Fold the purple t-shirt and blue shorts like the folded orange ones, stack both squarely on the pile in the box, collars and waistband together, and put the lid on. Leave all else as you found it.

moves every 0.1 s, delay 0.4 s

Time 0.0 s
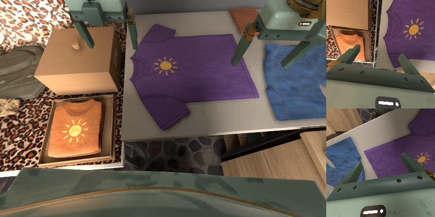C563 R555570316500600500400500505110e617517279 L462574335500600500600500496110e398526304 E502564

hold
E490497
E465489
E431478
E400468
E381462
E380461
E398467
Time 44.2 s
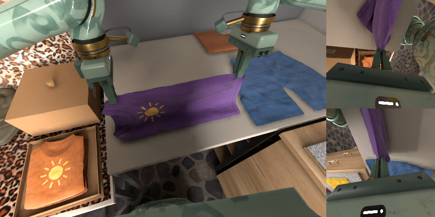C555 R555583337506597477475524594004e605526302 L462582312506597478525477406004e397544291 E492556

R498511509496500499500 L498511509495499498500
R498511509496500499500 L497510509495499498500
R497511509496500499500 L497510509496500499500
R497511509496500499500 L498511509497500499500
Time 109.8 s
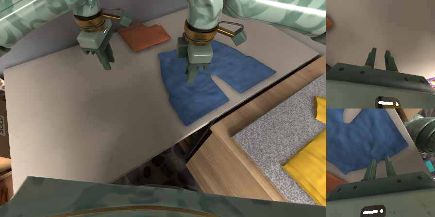C560 R517587328500600500504500400026e585535301 L451590344500600500486500401026e396550305 E505560

hold
hold
hold
R499500498500496500500 L503500501500502500500
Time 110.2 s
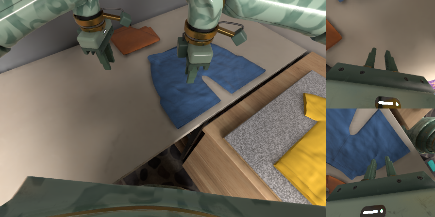C560 R517587328500600500504500400026e584535301 L451589344500600500486500401026e394550303 E505560

R499502496500491500500 L505501504500503500500
R499503495500489500500 L507502505500504500500
R499502495500488500500 L507502505500505500500
R498502494500487500500 L507502506500505500500
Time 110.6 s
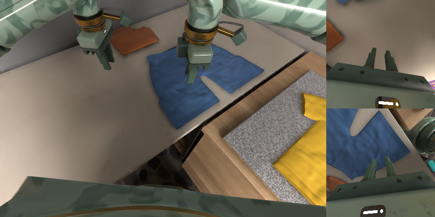C559 R517587328500600500505500400026e584535301 L451590344500600500486500401026e395550304 E505560

R498502494500487500503 L508502506501505500503
R498503494500486500500 L508502507501505500500
R498503493500485500500 L509502507500506500500
R498504492500484500500 L509503507500506500500
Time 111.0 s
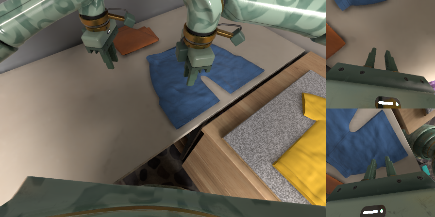C559 R516588326500600500522500402026e584535301 L454591346500600499479499402026e399551306 E505560

R498504493501484500500 L510503507500506500500
R498503493501483500500 L510503508500507500500
R498503493500483500500 L510503508501507500500
R498504492500482500500 L510503508501507500500
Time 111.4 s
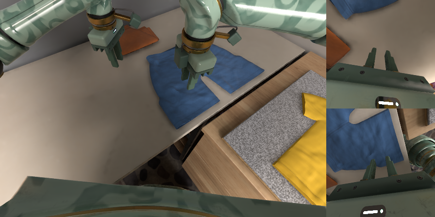C559 R515590323500600499542499409029e584535301 L458592350500600499471499404026e403553308 E505560

R498504492500482500503 L510503509500507499500
R498504492500482500500 L511503509500507499500
R497504492500481500500 L511503509501507500503
R497504492500481500500 L511503509501507500500
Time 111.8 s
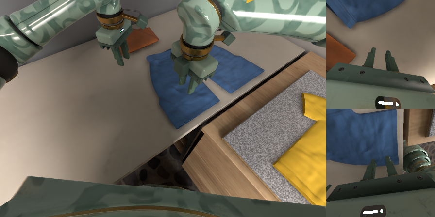C559 R514592320500600500564500423029e584534301 L462593353499600500462499408029e409555310 E505560

R497504492500481500500 L511503509501507500500
R498504492500481500500 L512503509500507500500
R498504491500481500500 L511503509500507500500
R497504491500481500500 L511503509501508500500
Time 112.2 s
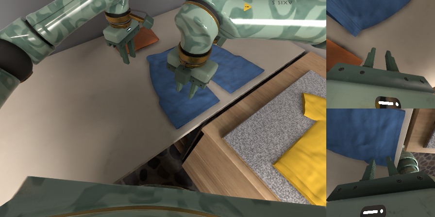C559 R513594317500600500583500444032e583534301 L466595358500600500452500412029e416556311 E505560

R497504492500481500500 L511503509501508500500
R498504492500481500500 L511503509501507500500
R498504492500481500503 L511503509501507500500
R497504492500482500500 L510503508500507500500
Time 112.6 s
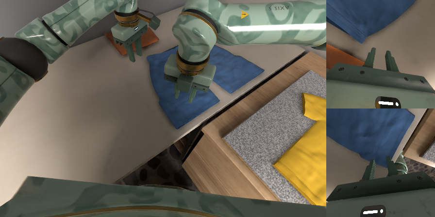C559 R512596314500600500595500470032e583533302 L471597362500600499443499418032e423557313 E505560

R497504492500483500500 L510503508500507500503
R498504493500483500500 L510502508501506500500
R499503493500484500500 L510502508501506500500
R498503493500484500500 L509502508501506499500
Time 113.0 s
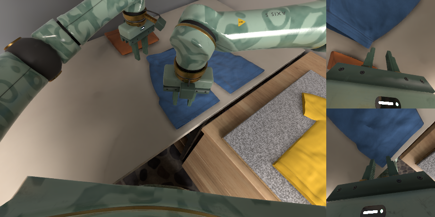C559 R511597310500600500600500498035e582533302 L476598366500600500434500425032e430557314 E505560

R498503493500485500500 L509503507501506500500
R498503494500486500500 L508502506500505500500
R498503494500486500500 L508502506500505500500
R498503494500487500500 L507501506501505500500
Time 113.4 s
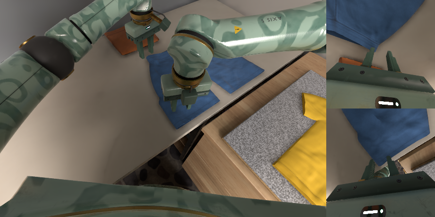C559 R510599307500600500597500523035e581532302 L480600370500600500427500431035e438557314 E505560

R498503494500488500500 L507501506501505500500
R498502495500489500500 L507502505500504500500
R499502496500490500500 L506502504500504500500
L503500503
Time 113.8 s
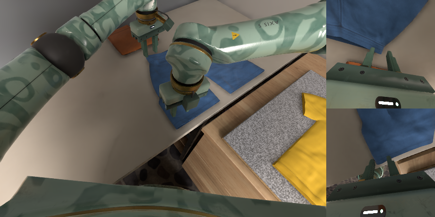C559 R509601305500600500590499544035e580532303 L484601373500600500422500438035e444555314 E505560

R500500498500498501500
hold
hold
R500504500 L500504499
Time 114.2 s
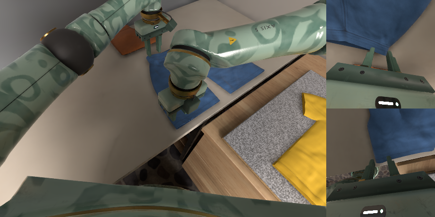C559 R509602303501600500582499557035e579531303 L486602375500600499418499443035e449552314 E505560

R501509501500501499500 L501508498
R502512501 L501511498
R503513501 L501511498501500500500
R503513501 L501511498
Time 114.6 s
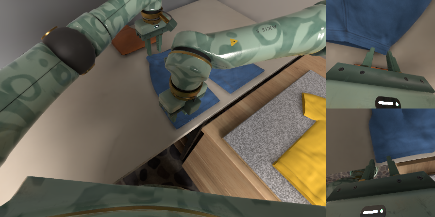C559 R509602303500600500582500558035e579532303 L486602375500600500418500443035e449553314 E505560

R502511500 L500510498
hold
L500501499
hold
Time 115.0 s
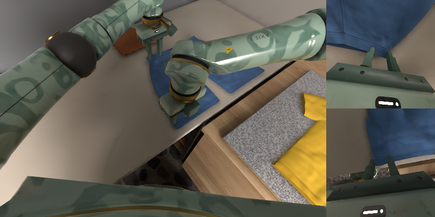C559 R510608304501600500582499557035e579535303 L487607375500600500418500443035e449556313 E505560

R500500500
hold
R500501499 L500501500
R500502499 L500502500
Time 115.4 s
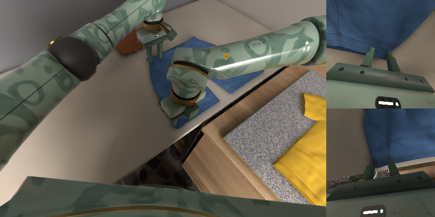C559 R510610304501600500582499557035e580536303 L487609374500600501418500443035e449557313 E505560

R500502499 L500502499
R500502499 L500502499
R500502499 L500503500
R500502500 L500503500
R500502500 L500503499
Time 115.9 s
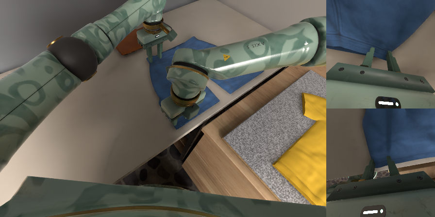C559 R510611304501600500582499557035e580537303 L487610374500600500418500443035e449557313 E505560

R500502500 L500502499
R500502499 L500502499
R500502499500501500496 L500503500500500499496
R500502500
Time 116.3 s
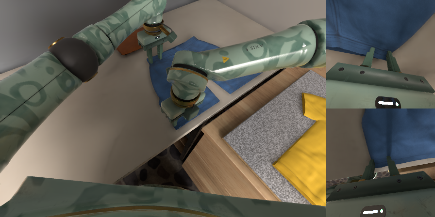C559 R510612304501600500582499557035e579537303 L487611374500600500418500443035e449557313 E505560

R500502500
hold
R500502500500500500496 L500502499500500500496
hold
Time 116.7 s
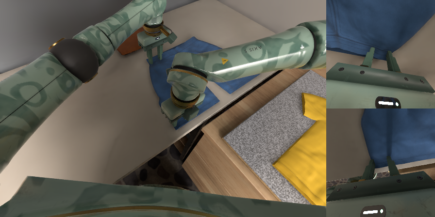C559 R510613304501600500583499556031e579538303 L487612375500600501418501443031e449558313 E505560

R500502500499499500495 L500503500500500500495
hold
R500502500500500500496 L500502500499500500496
hold
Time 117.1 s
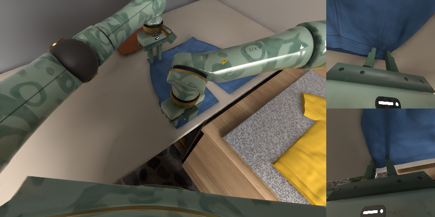C559 R510613304501600500583499556027e579538303 L487612375500600501418501443027e449558313 E505560

R500502500500500500495 L499503499500500500495
L499502499
R500502500500500500493 L499502500500499500493
hold
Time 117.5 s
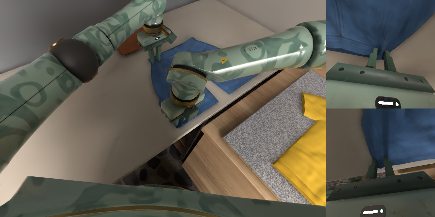C559 R510612304501600500582499557020e579538303 L487612375500600500418500443020e450557313 E505560

R501502500500500500497 L500503500500500500496
hold
R501503500500500500497
hold
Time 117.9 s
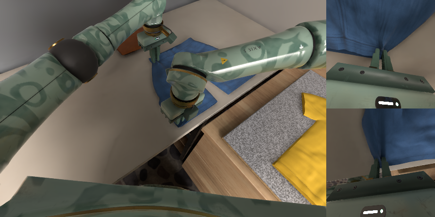C559 R510612304501600500582499557008e579538303 L487612375500600501418501442009e449558313 E505560

R501502500 L499503500500500500497
hold
L500502500499500500497
L500503500499499500497
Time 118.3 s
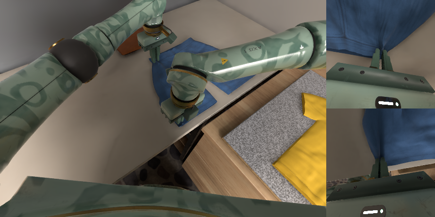C559 R510612304500600500582500557002e580538303 L487612375500600501418501443008e449558313 E505560

L500503500500499500497
hold
L499503500500500500497
hold
hold
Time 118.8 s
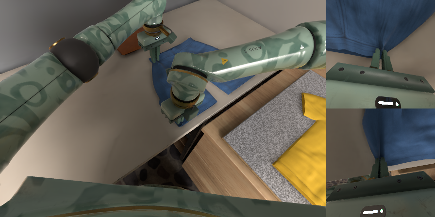C559 R510612304500600500582500557002e580538303 L487612375500600501418500443008e449557313 E505560

R499499499 L497501498
R497495497 L495498497
R495492496499500500500 L494496496500500500497
R494491495 L493495496500500500497
R494491495 L493494495
R494491495 L493494495499500500497
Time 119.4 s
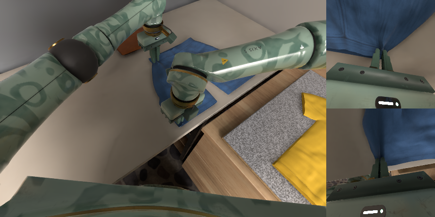C559 R510612303500600500582500557002e579537303 L486611374500600501418501443008e447559313 E505560

R493491495 L493495495
R493491494 L492495495
R493492494 L492495494
R492494493 L491496493
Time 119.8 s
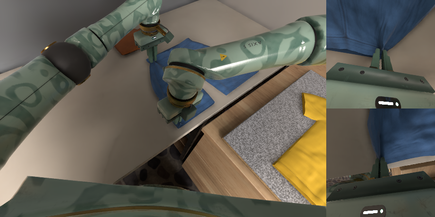C559 R507608302500600500582500557002e577535304 L484609372500600501418501443008e442560313 E505560

R491495493 L491497493
R490495492 L489497493
R489496492 L489497492
R489497492 L488498492
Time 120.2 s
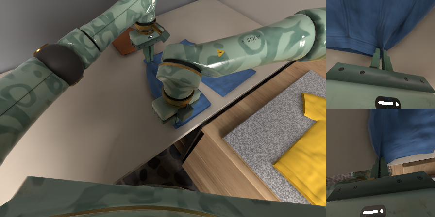C559 R504605300500600500582500557002e574534304 L480607370500600500418500443008e437561313 E505560

R488497491 L488498492
R487497490 L487498491
R487497490 L487499490
R486497490 L486499490
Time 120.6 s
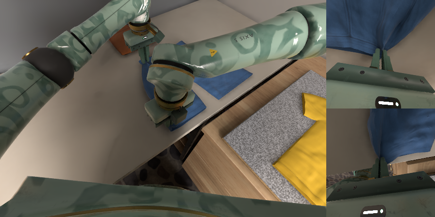C559 R500603297500600500582500557002e569533305 L476606367500600500418500443008e430563312 E505560

R486497489 L486498490
R486497489 L485498490
R486498489 L485499489
R485498489 L485499489
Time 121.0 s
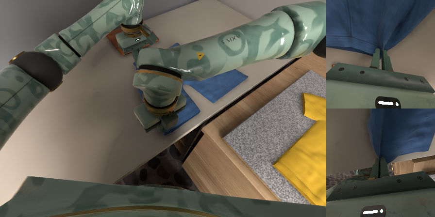C559 R494602293500600500582500557002e563533306 L470606363500600500418500443008e422564310 E505560

R485497489 L485498489
R485497489 L485498489
R485497489 L485498490
R485497489 L485498490499500500500
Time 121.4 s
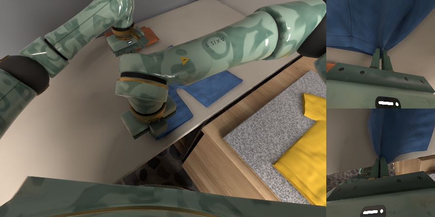C559 R488601288500600500582500557002e556534306 L464605359500600501418500443008e414565308 E505560

R486496489 L485498490
R487495489 L485498489
R487495490 L486497490
R487495490 L486497490
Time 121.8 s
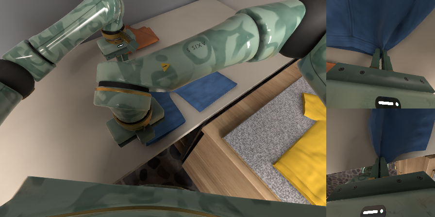C559 R482600284500600500582500557002e548534306 L458605354500600500418500443008e406565305 E505560

R487494490 L486496490
R487493490 L486496490
R487492490 L486496491
R488492490 L487496491
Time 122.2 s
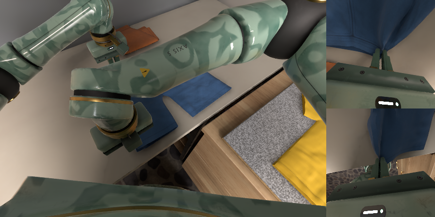C559 R476598280500600500582500557002e542533305 L451604350500600500418500443008e399564302 E505560

R488491491 L487495491
R489491492 L488495491
R490491492 L488495491
R491490493 L489495492
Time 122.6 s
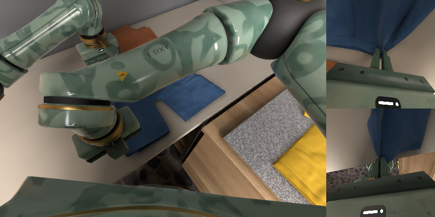C559 R470595276500600500582500557002e535531303 L445602346500600500418500443008e393563298 E505560

R493490493 L490495493
R494490494 L491495493
R495490496 L491494494
R496490497 L492494494e493499494
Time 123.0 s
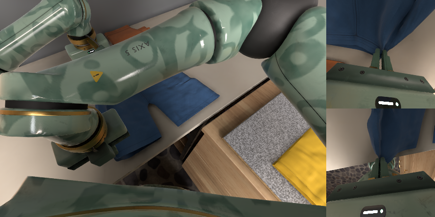C559 R465591273500600500582500557002e530529301 L440600342500600500418500443008e388561295 E505560

R497490497 L493495495
R497490497 L493495495
R497489497 L493494496
R498489497 L494494496
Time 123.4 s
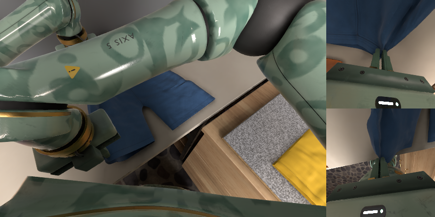C559 R463587271500600500582500557002e528527300 L436598339500600500418500443008e384560292 E505560

R499489498 L496494496
R499490499 L496495497
L497497498
R500498499
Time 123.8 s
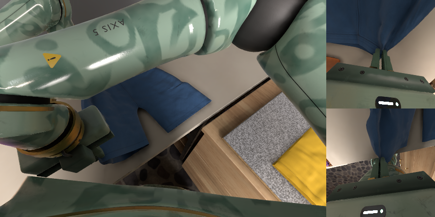C559 R461583270500600500582500557002e527524299 L433596337500600500418500443008e382558290 E505560

hold
hold
hold
hold
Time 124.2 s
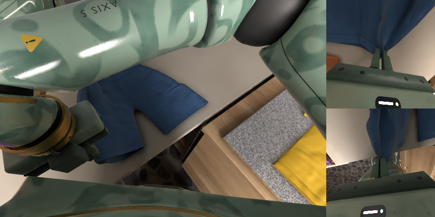C559 R461580270500600500582500557002e527523299 L432594336500600500418500443008e381557290 E505560

hold
R504497502499500501500 L502498501500500501500
R508493505498500502500 L504496502500500502500
R510492506498500502500 L505495503500500502500
R510492507498500502500 L505495503500500502500
R509492507499500502500 L504495503500500502500
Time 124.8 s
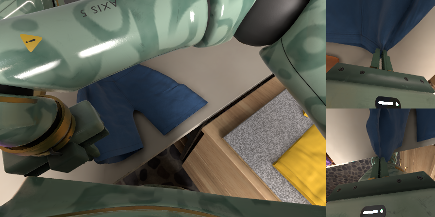C559 R462579270500600499582501557002e528523299 L432594336499600499418499443008e381557290 E505560

R510493507499500502500 L504496503499500503500
R511493507498499502500 L505496503499500503500
R512493508498500502500 L506495503500500503500
R512493509498500503500 L506495504500500503500
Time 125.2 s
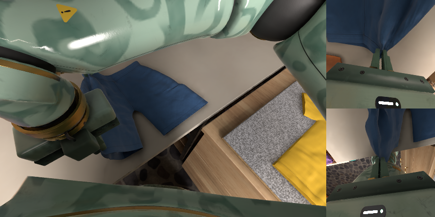C559 R466576273496600497582505557002e535522302 L434592338497600499418497443008e383555293 E505560

R512494509498500503500 L506496504500500503500
R513494509498500503500 L506497504499500503500
R513494509498500503500 L506496504499500503500
R513495509498500503500 L506496504499500503500
